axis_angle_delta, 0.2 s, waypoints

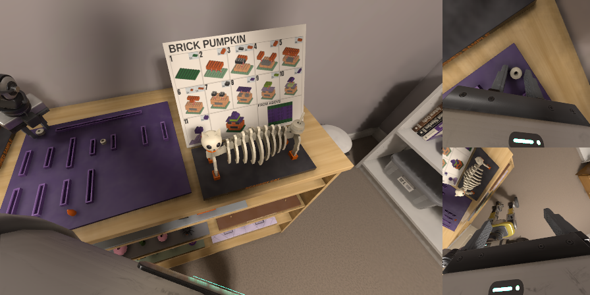R 316 -251 553, 0 0 -100, 0 -100 0, 110. L 354 725 24, 7 33 -94, 98 -20 0, 35. Base. Head 17 53. Camera 111 21 507, 58 17 -80, 29 -96 0

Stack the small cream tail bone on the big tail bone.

left position: 0.0 0.0 0.0; gripper: 0.0
